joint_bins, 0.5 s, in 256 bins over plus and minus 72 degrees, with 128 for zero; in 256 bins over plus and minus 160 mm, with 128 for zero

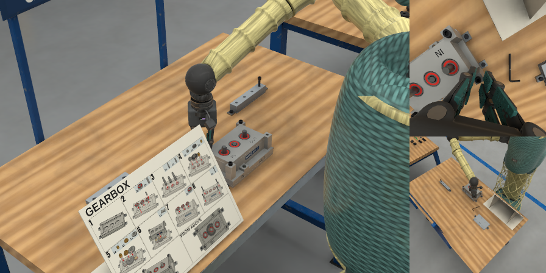R joints 98 45 62 116 86 67 127, 644 -166 95, 0 0 -100, 84 55 -1, 18. Torso joints 808. Base. Camera -147 1079 1242, 43 -68 -60, -85 -52 -2

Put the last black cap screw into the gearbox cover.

134 141 127 129 131 132 86 95 128 128 128 128
